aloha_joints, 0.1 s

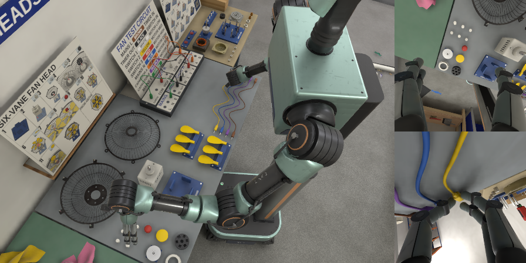R joints -28 22 76 -25 -71 63, 118 -563 820, -23 -71 -66, 78 -54 31, 8, tips 0 -17 145, 12 9 147, -12 6 147. L joints 25 17 88 16 -114 89, 530 340 1079, 0 0 -100, 0 -100 0, 126, tips 0 75 145, 12 -74 147, -12 -74 147. Torso joints 931. Base. Camera 356 581 2070, -1 -51 -86, -100 -5 5
[0.440, 0.290, 1.542, 0.287, -1.983, 1.562, 1.00, 0.000, 0.075, 0.145, 0.012, -0.074, 0.147, -0.012, -0.074, 0.147, -0.497, 0.380, 1.328, -0.444, -1.238, 1.108, 0.06, 0.000, -0.017, 0.145, 0.012, 0.009, 0.147, -0.012, 0.006, 0.147, 0.931, 0.000, 0.000, 0.000]

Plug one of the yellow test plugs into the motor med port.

[0.440, 0.290, 1.542, 0.287, -1.983, 1.562, 1.00, 0.000, 0.075, 0.145, 0.012, -0.074, 0.147, -0.012, -0.074, 0.147, -0.499, 0.381, 1.331, -0.443, -1.240, 1.107, 0.00, 0.000, 0.006, 0.134, 0.012, -0.010, 0.137, -0.012, -0.009, 0.137, 0.930, 0.000, 0.000, 0.000]
